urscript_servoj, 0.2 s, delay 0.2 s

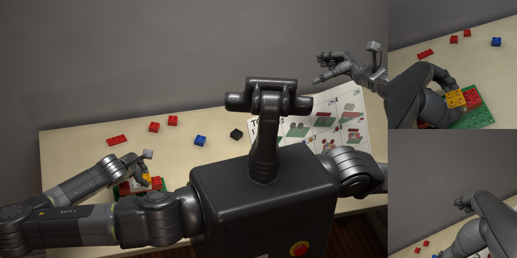R joints 14 57 48 136 81 -86 87, 369 -335 384, 51 74 -43, 82 -57 0, 96, tips 15 -12 123, 21 106 124, 4 106 125, -13 107 122, -28 104 102. L joints 66 70 -84 130 42 -41 79, 406 162 68, -2 -46 -89, -100 10 -3, 25, tips 15 -25 124, 24 -65 125, 7 -66 124, -10 -43 56, -22 -42 51. Torso joints 249. Base. Camera -701 434 1297, 69 -26 -67, -33 -94 3
servoj([0.2374, 0.9920, 0.8357, 2.3779, 1.4157, -1.5032, 1.5226]) # right
rq_move(0) # right
set_thumb([0.015, -0.012, 0.123]) # right
set_index([0.021, 0.106, 0.124]) # right
set_middle([0.004, 0.106, 0.125]) # right
set_ring([-0.013, 0.107, 0.122]) # right
set_little([-0.028, 0.104, 0.102]) # right
servoj([1.1591, 1.2289, -1.4630, 2.2673, 0.7377, -0.7091, 1.3735]) # left
rq_move(188) # left
set_thumb([0.015, -0.025, 0.124]) # left
set_index([0.024, -0.065, 0.125]) # left
set_middle([0.007, -0.066, 0.124]) # left
set_ring([-0.010, -0.043, 0.056]) # left
set_little([-0.022, -0.042, 0.051]) # left
set_torso([0.249])
set_base([0.000, 0.000, 0.0000])

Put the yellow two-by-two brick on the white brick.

servoj([0.2393, 0.9958, 0.8323, 2.3755, 1.4156, -1.5010, 1.5240]) # right
servoj([1.1413, 1.2199, -1.4712, 2.2580, 0.7213, -0.7022, 1.3800]) # left
rq_move(229) # left
set_thumb([0.019, -0.058, 0.110]) # left
set_index([0.021, -0.049, 0.119]) # left
set_middle([0.006, -0.050, 0.118]) # left
set_little([-0.021, -0.041, 0.052]) # left
set_base([0.000, 0.000, -0.0002])
